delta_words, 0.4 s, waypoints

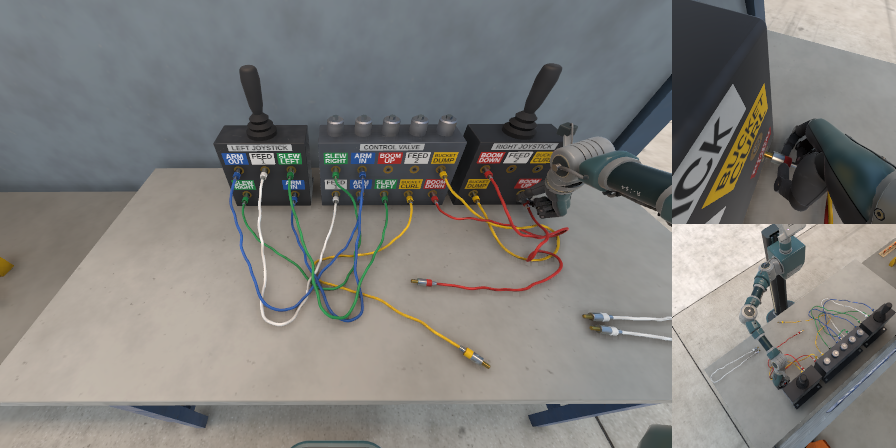R 503 485 521, -33 85 42, 92 38 -4, 3, tips 16 34 106, 20 58 109, 7 46 62, -10 44 55, -22 43 50. Base. Head 0 47. Camera 517, 0 73 68, 100 0 0

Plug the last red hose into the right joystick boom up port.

R left 2 up 5 away 4 tipaway 1 ccw 2 close 3t502515492i501484490m500500500r500500500l500500500 B500500500 E498499
